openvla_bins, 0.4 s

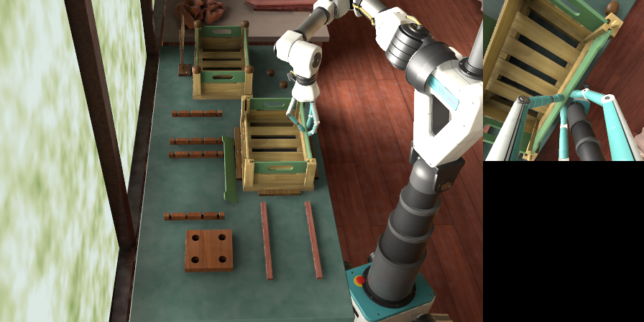R 212 -105 1836, 7 70 71, 100 -7 -2, 17, tips 0 -5 198, 16 11 200, -17 11 200. Base. Camera 1328, 2 -71 -71

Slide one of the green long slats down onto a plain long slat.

129 129 129 128 128 128 22 128 127 129 128 129 128 128 129 128 128 128 128
